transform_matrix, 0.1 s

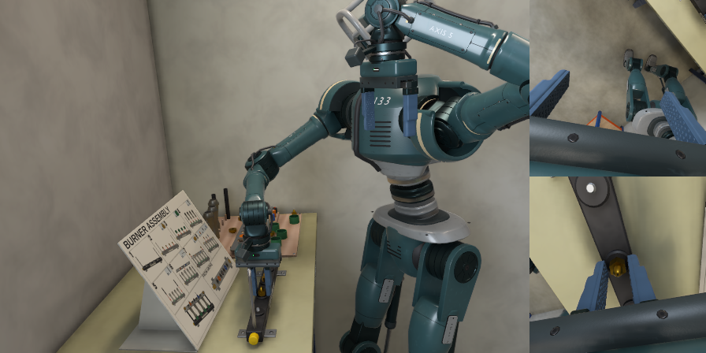R 455 -11 43, -1 1 -100, 83 -55 -1, 25. L 289 308 475, 0 0 -100, 0 -100 0, 110. Base. Camera 842 1045 615, -36 -90 -24, -92 39 -8
right matrix: 0.551 0.835 -0.006 0.455 0.835 -0.551 0.006 -0.011 0.002 -0.008 -1.000 0.043; gripper: 0.025
left matrix: 1.000 0.002 0.005 0.289 0.002 -1.000 0.003 0.308 0.005 -0.003 -1.000 0.475; gripper: 0.110
base: 0.000 0.000 0.000

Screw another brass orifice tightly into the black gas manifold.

right matrix: 0.103 0.995 -0.008 0.455 0.995 -0.103 0.003 -0.011 0.002 -0.008 -1.000 0.044
left matrix: 1.000 0.002 0.005 0.290 0.002 -1.000 0.003 0.308 0.005 -0.003 -1.000 0.475
